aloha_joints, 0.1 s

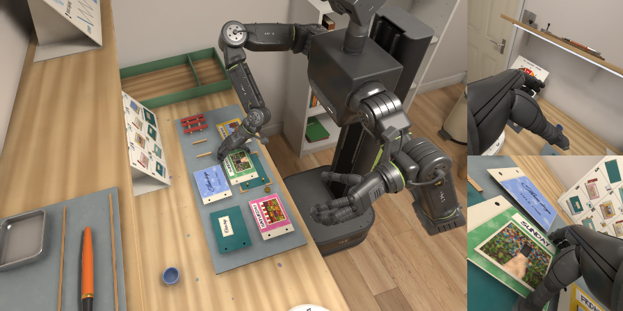R joints 105 12 -129 117 45 -69 119, 462 -17 19, 5 -7 -100, 100 5 5, 81, tips 13 -19 99, 18 96 101, 3 97 101, -11 95 100, -24 89 85. L joints -10 65 69 123 79 -78 81, 397 455 410, 72 -56 -41, -64 -76 -8, 81, tips 13 10 103, 18 -89 104, 3 -90 105, -11 -90 102, -24 -88 86. Torso joints 636. Base. Camera 626 745 946, -13 -63 -76, -95 29 -7
[-0.181, 1.132, 1.205, 2.145, 1.370, -1.368, 1.406, 1.00, 0.013, 0.010, 0.103, 0.018, -0.089, 0.104, 0.003, -0.090, 0.105, -0.011, -0.090, 0.102, -0.024, -0.088, 0.086, 1.825, 0.206, -2.258, 2.040, 0.781, -1.204, 2.077, 1.00, 0.013, -0.019, 0.099, 0.018, 0.096, 0.101, 0.003, 0.097, 0.101, -0.011, 0.095, 0.100, -0.024, 0.089, 0.085, 0.636, 0.000, 0.000, 0.000]

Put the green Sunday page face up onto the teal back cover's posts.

[-0.181, 1.132, 1.205, 2.145, 1.371, -1.368, 1.405, 1.00, 0.013, 0.010, 0.103, 0.018, -0.089, 0.104, 0.003, -0.089, 0.105, -0.011, -0.090, 0.102, -0.024, -0.088, 0.086, 1.856, 0.156, -2.245, 2.019, 0.872, -1.252, 2.016, 1.00, 0.013, -0.016, 0.100, 0.018, 0.090, 0.104, 0.003, 0.096, 0.101, -0.010, 0.091, 0.101, -0.024, 0.089, 0.085, 0.636, 0.000, 0.000, 0.000]
